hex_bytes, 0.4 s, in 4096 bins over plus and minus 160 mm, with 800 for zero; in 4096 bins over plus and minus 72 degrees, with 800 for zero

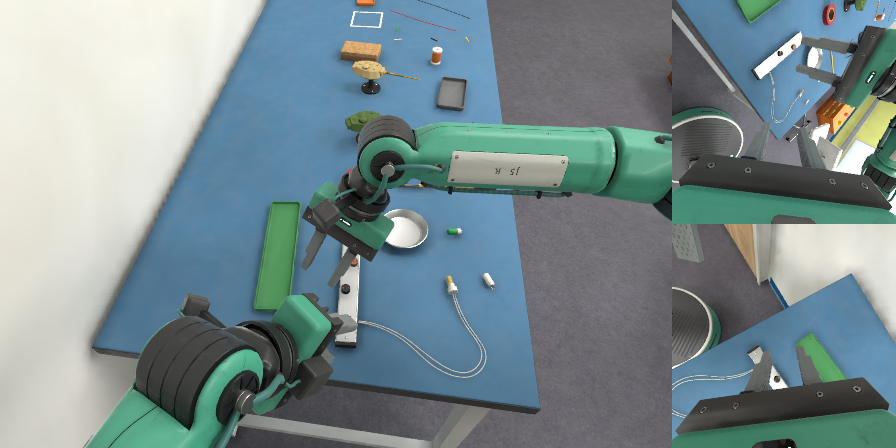R -38 547 343, -42 87 -25, -83 -26 49, 36. L -17 488 207, 46 77 45, 57 -64 52, 40. Camera 727, -2 79 61, 100 3 0

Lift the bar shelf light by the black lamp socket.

44173E9919A05516FDAC077887D89378D8117D5A1F
